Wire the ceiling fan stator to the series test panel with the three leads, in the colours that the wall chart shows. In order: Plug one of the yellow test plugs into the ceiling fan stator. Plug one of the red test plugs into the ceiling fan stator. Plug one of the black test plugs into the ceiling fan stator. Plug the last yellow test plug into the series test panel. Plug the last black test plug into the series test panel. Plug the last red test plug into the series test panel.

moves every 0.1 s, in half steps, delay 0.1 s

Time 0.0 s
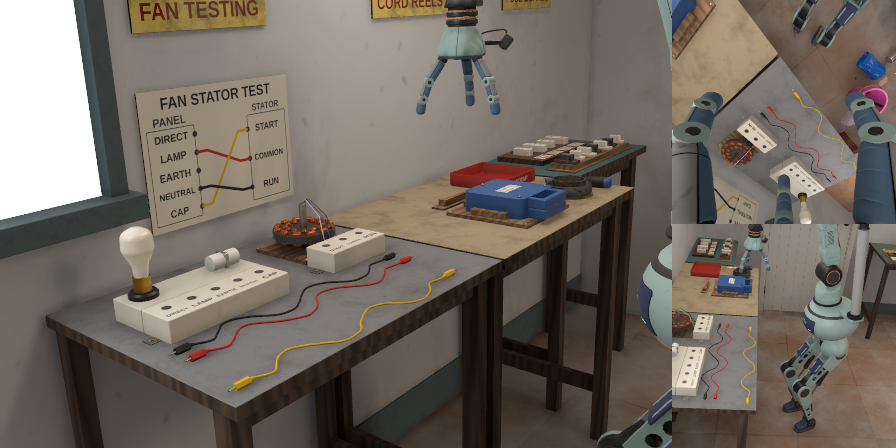C516 R559544604500600500463500407142t500418647i571541647m429541647e635466566

hold
E500510
E500533
E500558
E500569
E500558
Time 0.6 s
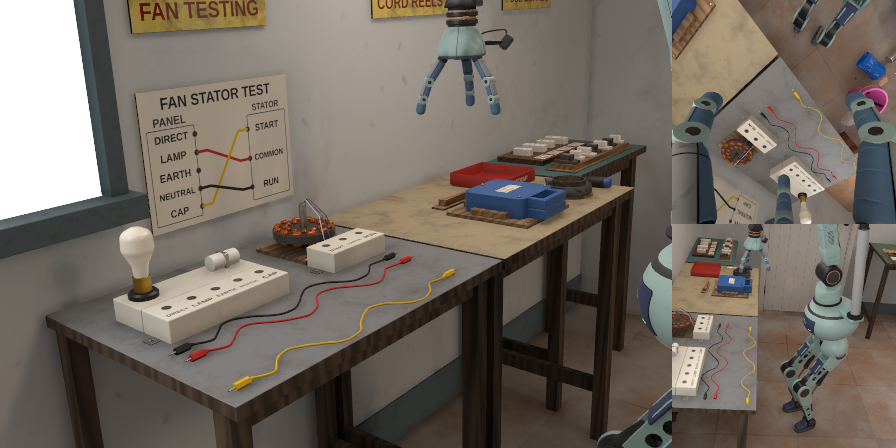C516 R559544604500600500463500407142t500418647i571541647m429541647e635466566

hold
hold
hold
hold
hold
hold
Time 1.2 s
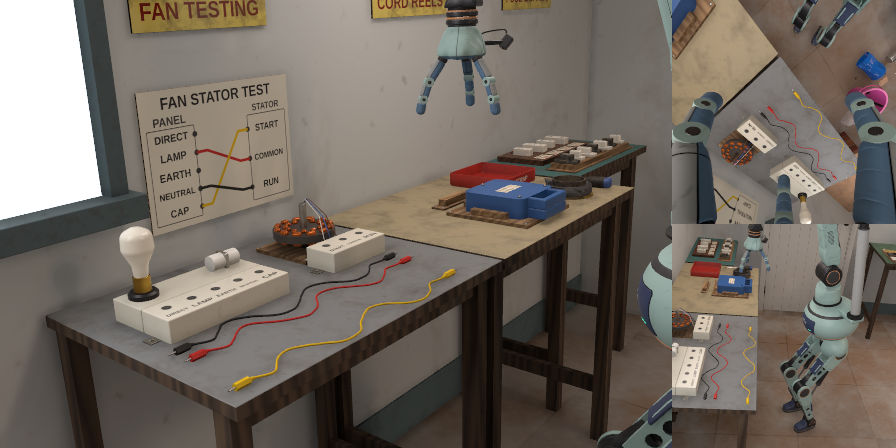C516 R559544604500600500463500407142t500418647i571541647m429541647e635466566

hold
B500501499
B501504497
B502508495
B504512492
B505516489
B506520486
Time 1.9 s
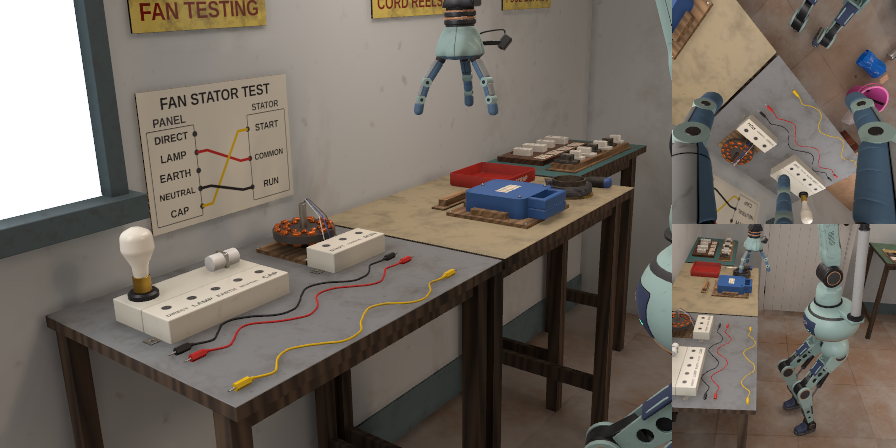C516 R557544602500600500461500408142t500418647i571541647m429541647e632466562

B507523483
B508527481
B509529480
B510532478
B511534476
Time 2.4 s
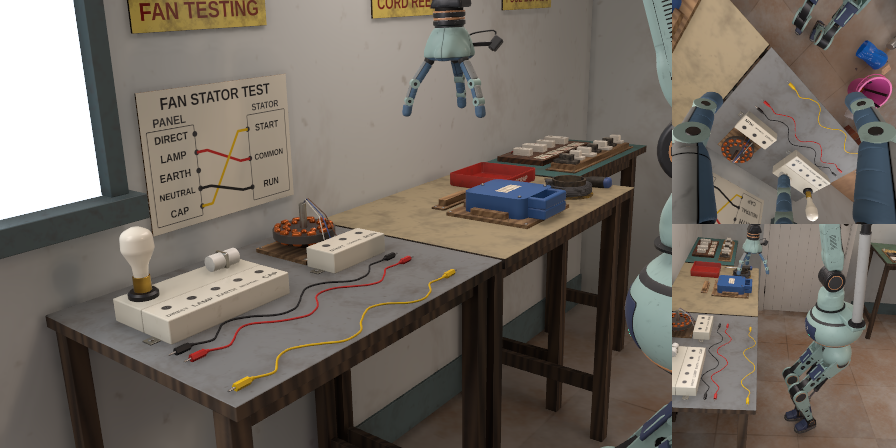C516 R550544596500600500454500411142t500418647i571541647m429541647e622466551

B511535475
B512536474
B512537474
B512537474
B512536474
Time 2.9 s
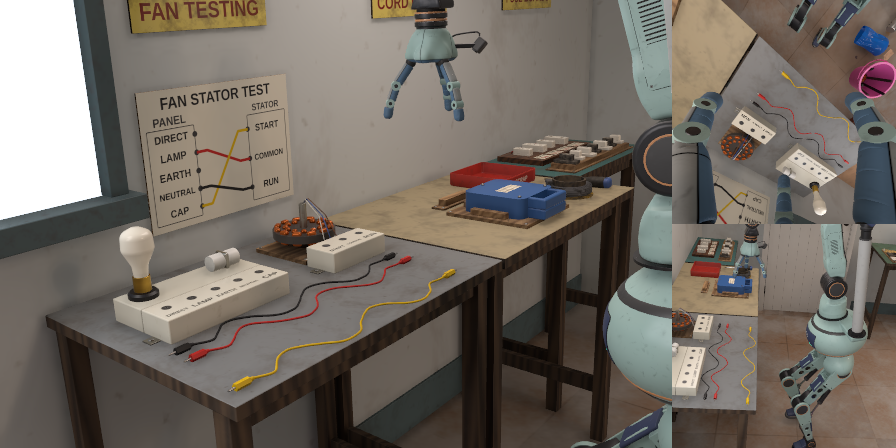C516 R540544590500600500446500416142t500418647i571541647m429541647e608466538

B511535474
B511535475
B510534476
B510532478
B509529480
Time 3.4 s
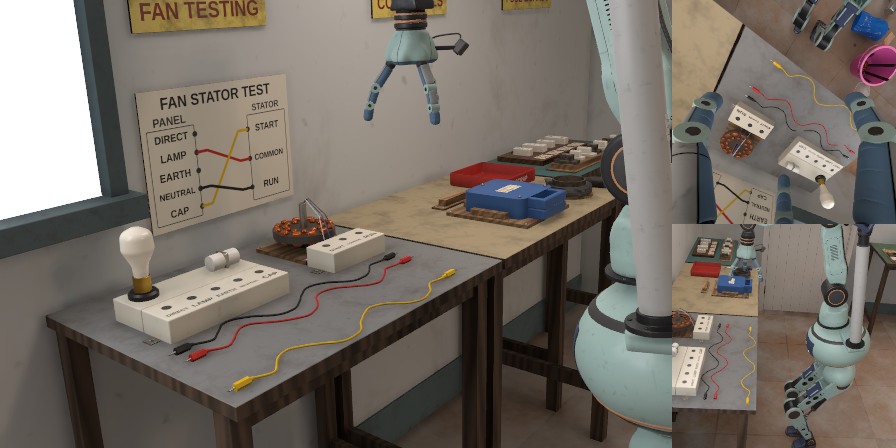C516 R531544585500600500438500422142t500418647i571541647m429541647e593466527

B508526482
B507522484
B506519486
B504515489
B503511492
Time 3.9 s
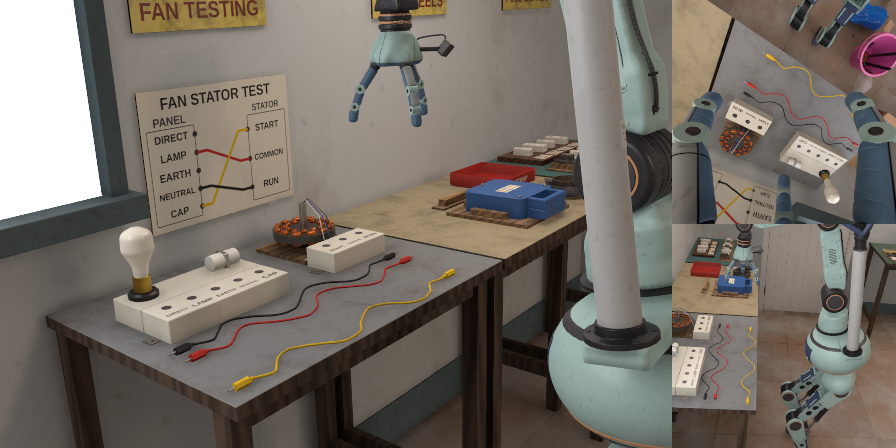C516 R525544582500600500433500425142t500418647i571541647m429541647e584466520

B502507495
hold
hold
hold
E498495
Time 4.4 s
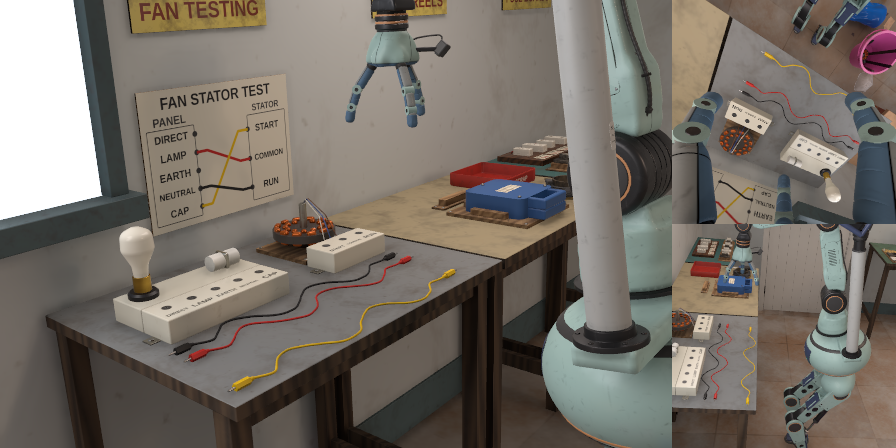C516 R524544582500600500433500426142t500418647i571541647m429541647e582466520

E491475
E481448
E474430
E475433
E484455
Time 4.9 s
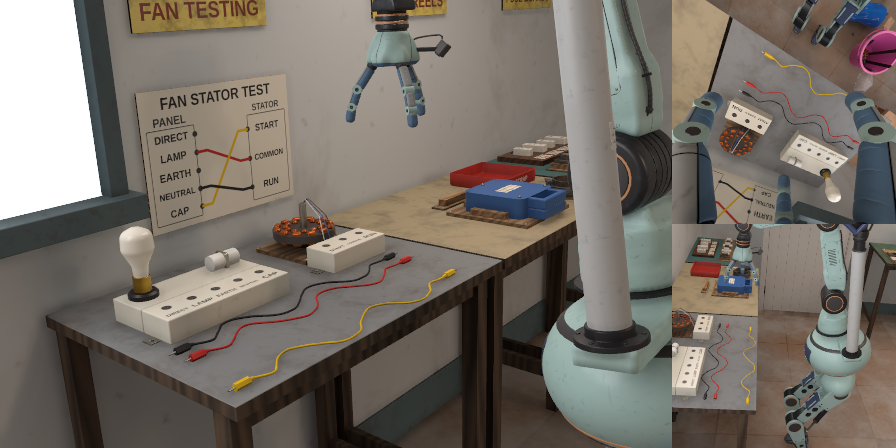C516 R524544582500600500433500426142t500418647i571541647m429541647e582466520

hold
hold
hold
hold
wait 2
R503508500501502496500t500507500i494497500m506497500
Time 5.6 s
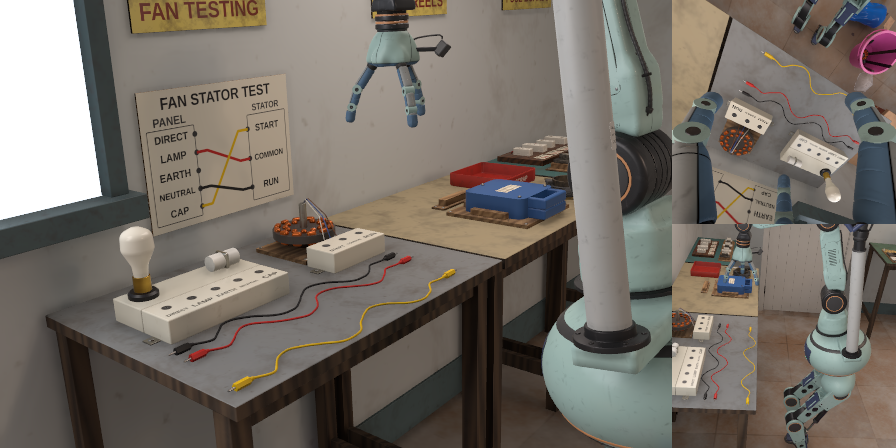C516 R524544582500600500433500426142t500418647i571541647m429541647e582466519

R504518498503504490500t500512500i490494500m510494500
R505526496504506488500t500511500i490494500m510494500
R505530496505506486500t500509499i491495499m509495499
R508530496506506485500t500506500i491495500m509495500
R506532495508506483500t500505500i490495500m510495500
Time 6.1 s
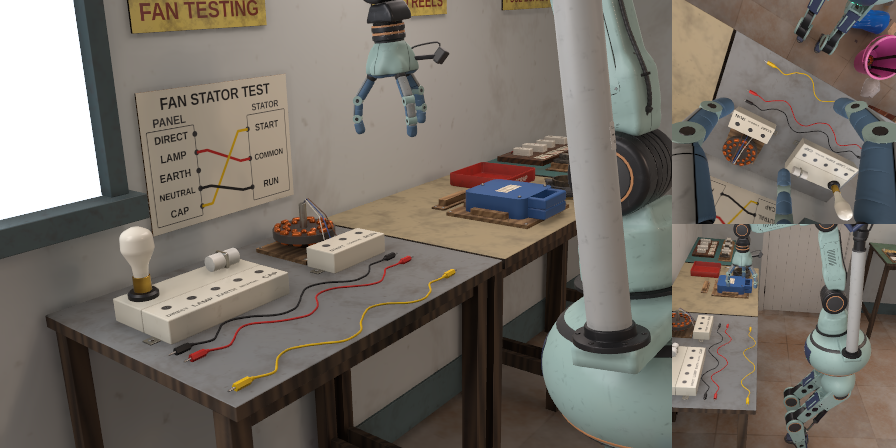C516 R526550581511599503430509429117t500433647i557533647m443533647e579467521

R506532495508506483500t500505500i490494500m510494500
R508534493509504484500t500507500i490494500m510494500
R509534494509504484500t500508500i490494500m510494500
R509534494509504484500t500508500i490494500m510494500
R509534494511502486500t500508500i490494500m510494500
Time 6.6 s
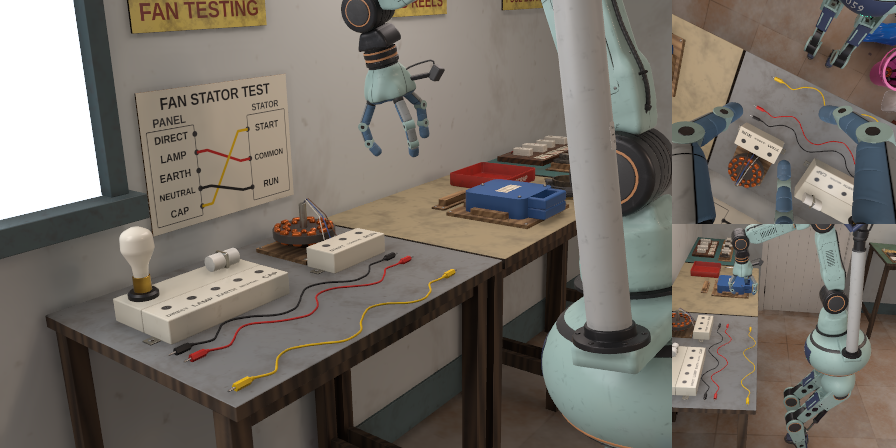C516 R529559580526596510429526434087t500443647i542524647m458524647e575468523

R508536493511500486500t500509500i490494500m510494500
R509536492512500487500t500508500i489494500m511494500
R509538492514500485500t500511500i489494500m511494500
R510538493512498487500t500512500i489494500m511494500
R510540493514496488500t500512500i495497500m505497500
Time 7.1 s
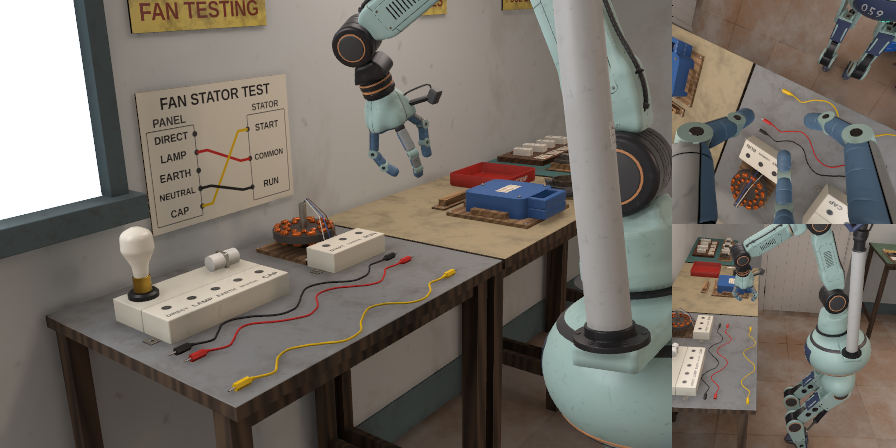C516 R532569578539590521434543438053t500458647i526515647m474515647e570470524

R510542493514494488500t500513500i495497500m505497500
R510542493513494490500t500513500i496498500m504498500
R510544493513494492500t500504499i494496498m506496498
R513546492513492492500t500513494i480488490m520488490
R513546492513488492500t500505499i494497498m506497498
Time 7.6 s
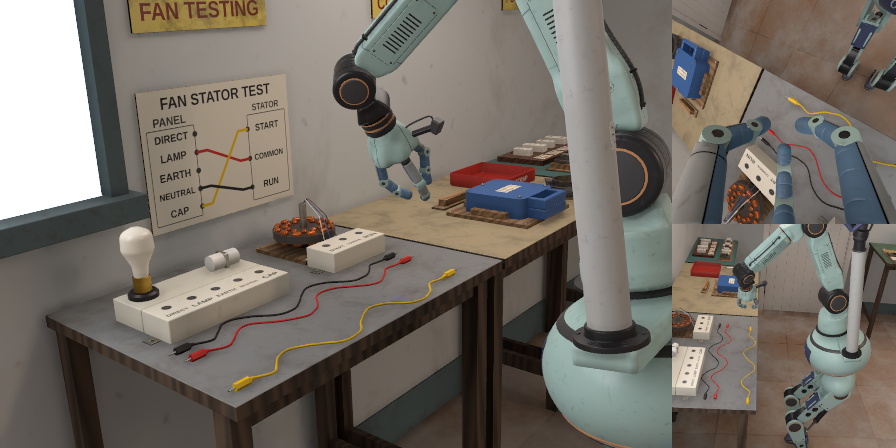C516 R535582577546581536443558442021t500476645i514508644m486508644e564473526

R513548492513488492500t500514495i487493493m513493493
R516548492511488496500t500496502i507504503m493504503
R515550494510486497500t500495503i511506505m489506505
R515550496510484497500
R515550496508484499500
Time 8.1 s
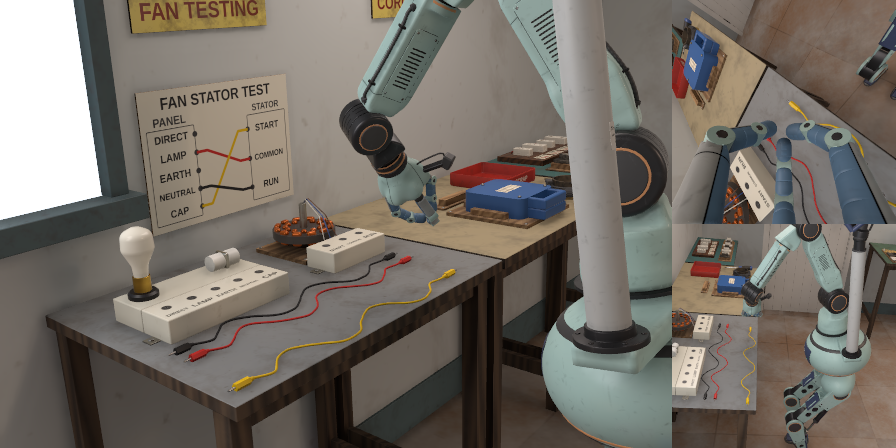C516 R539594576545575549453567442021t500479646i515509645m485509645e556477527

R514548498504484501500
R514542501503486502500
R513536502502488501500
R512530504502490501500
R508524506500492500500
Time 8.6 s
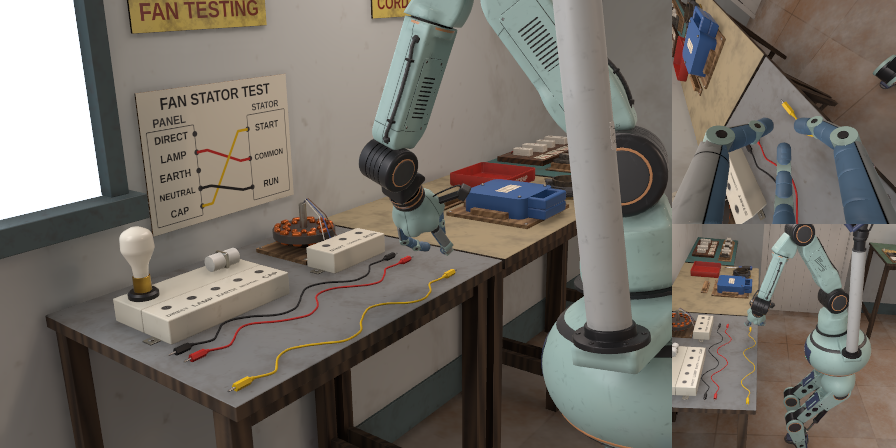C516 R543606576538573558461569439028t500478647i519511647m481511647e551481529

R505518506
R505510504
R502504501
R500500500
hold
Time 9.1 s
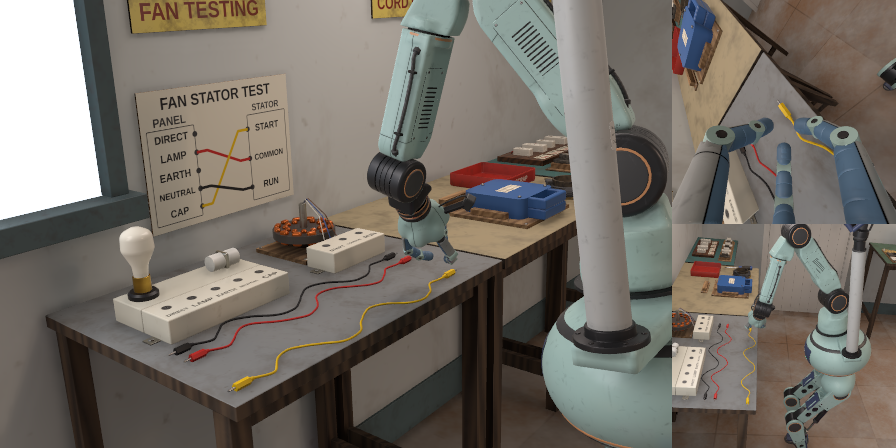C516 R544609577536573559463569438028t500478647i519511647m481511647e549482531

R500500503
R505504516502504501500
R511510531502510501500
R515520539500514500500
R519530542500518500500
R518538536500520500500
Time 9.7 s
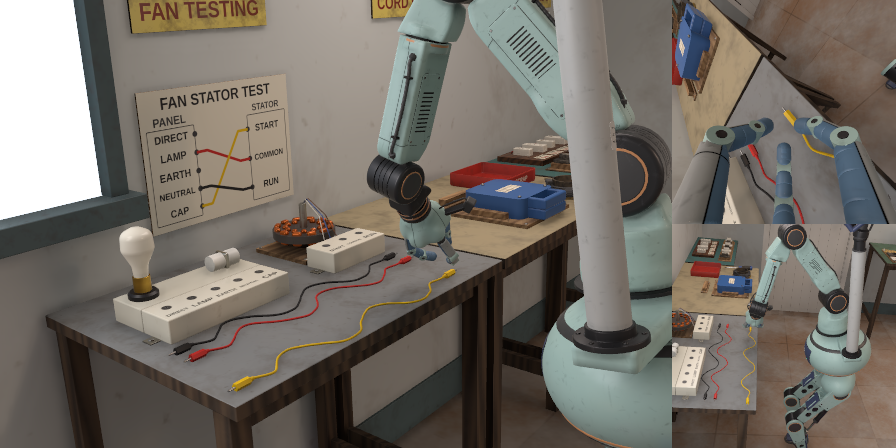C516 R547613585542572555456569442028t500478647i519511647m481511647e547486537

R514542528500518500500
R510538517500510500500
R506534509500504500500
R504526505
R502518501
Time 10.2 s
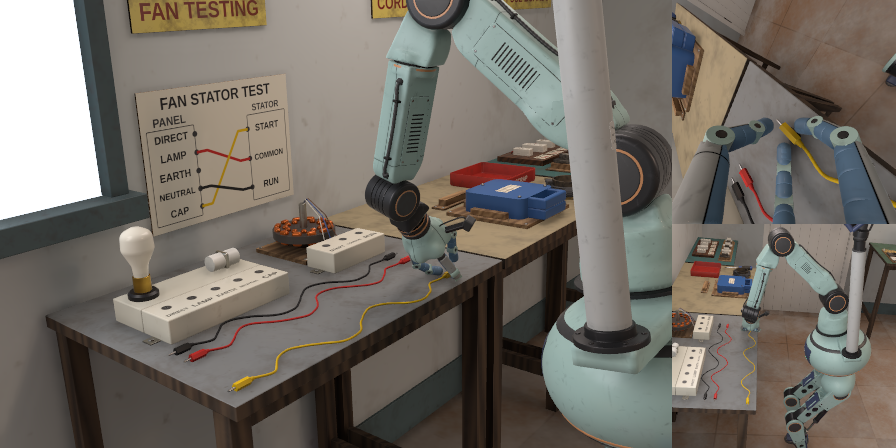C516 R550623590547572551451569447026t500478647i518508646m482508646e542494544

hold
R502508501i501505501m499505501
Ri502506502
Ri502507502m498507502
Rt500506500i496504502m504504502
R503502500t500512500i491500502m509500502
R501500498t500505498i494501499m506501499
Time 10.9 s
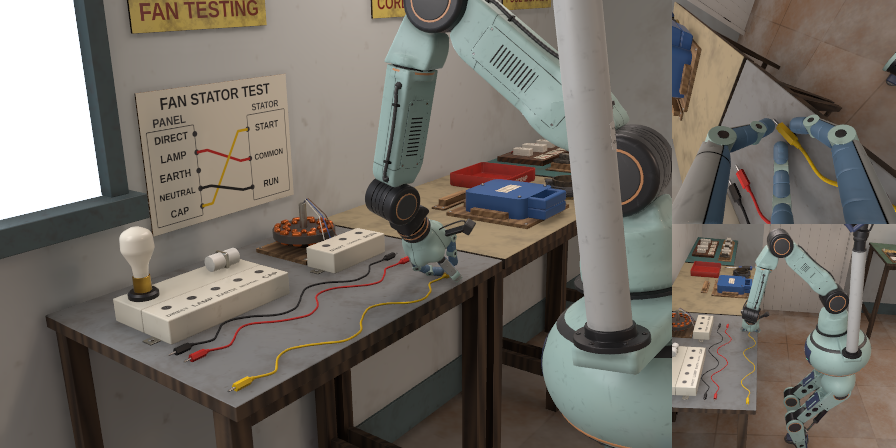C516 R550623589547572551451569447017t500484647i515505646m484505646e542495544

Rt500512494i484494492m516494492
Rt500518489i477489484m524489484
R500502500t500518491i476488484m524488484
hold
hold
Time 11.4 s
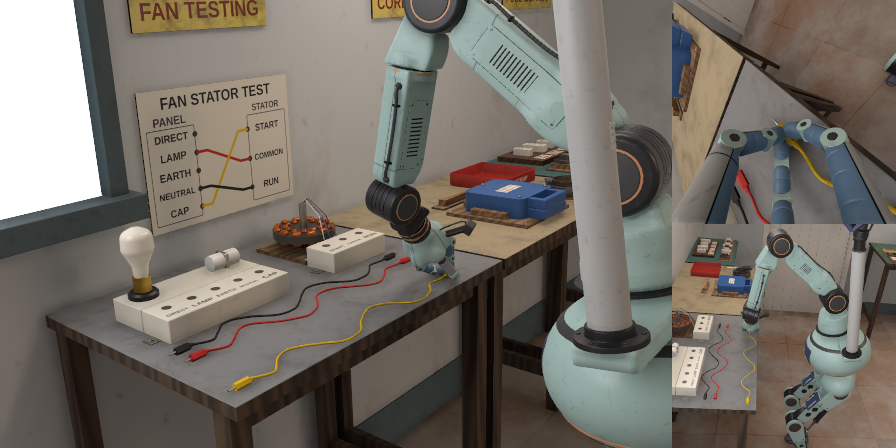C516 R550624589547572551451569447001t500495642i509502644m490502644e541495544

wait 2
R500500500
R497486500
R492470504500502500500
R480462513498506496500
R470460520496512492500
R459464527491522488500
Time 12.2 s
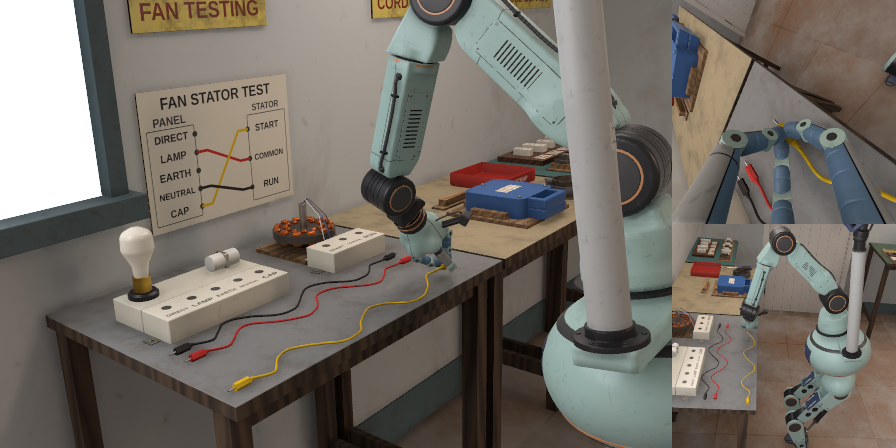C516 R546616592551572547450570448000t500495642i509502644m490502644e544492543

R453470529486528489500
R451474531480528490500
R454478531476526492500
R457482530473524499500
R458484529472522504500
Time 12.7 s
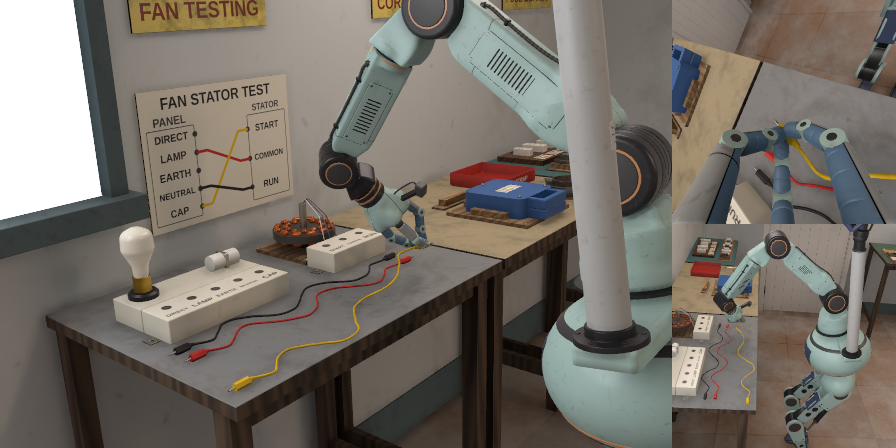C516 R534609598565573521443564449000t500495642i509502644m490502644e540501550

R461486528470520507500
R463488529470518510500
R465488529469516514500
R467490527471514518500
R468490526472512521500
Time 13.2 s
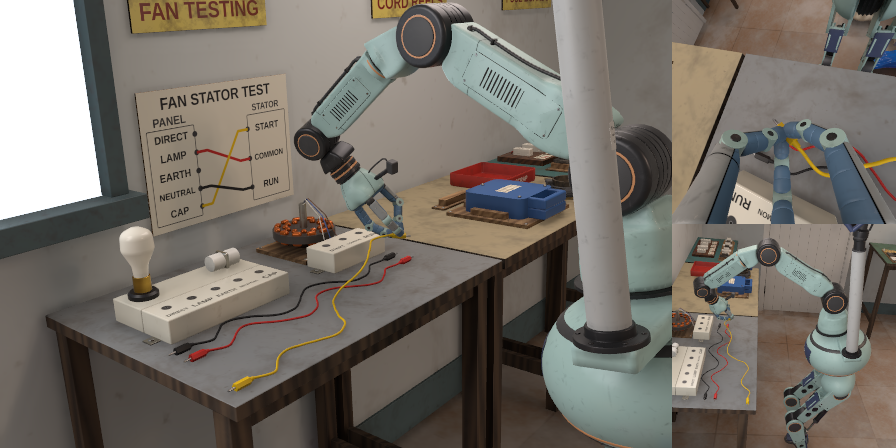C516 R524606605558580487429542444000t500495642i509502644m490502644e540512561

R470492523472510524500
R472492524475508526500
R475494524477506528500
R473494522477504530500
R474496521479504532500
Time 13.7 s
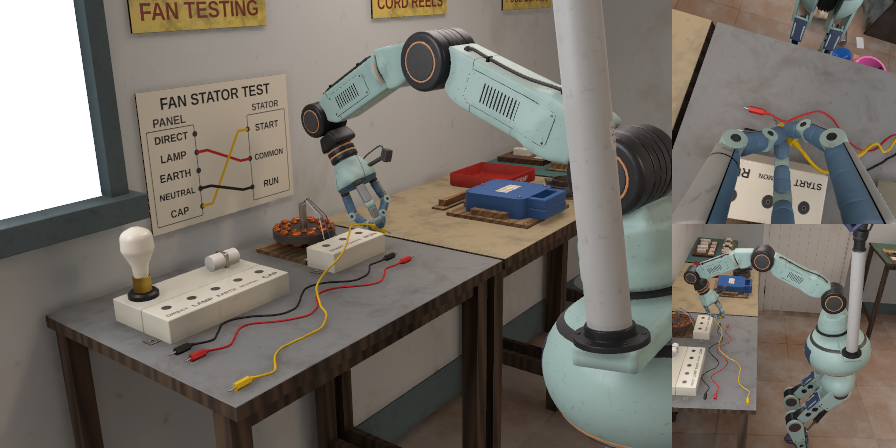C516 R515604611536585462418509443000t500495642i509502644m490502644e544522571

R476496519480502533500
R477496520482500534500
R477496520485500534500
R478498519486500535500
R480500517487500538500
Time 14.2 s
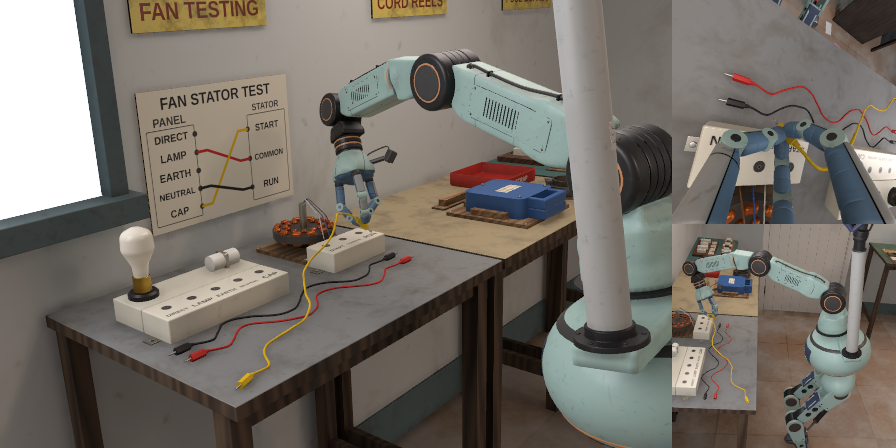C516 R507602616508585447421474445000t500495642i509502644m490502644e548531578

R480498517489498537500
R481500516492496537500
R482500514494496538500
R482502514495496539500
R482502514497496538500
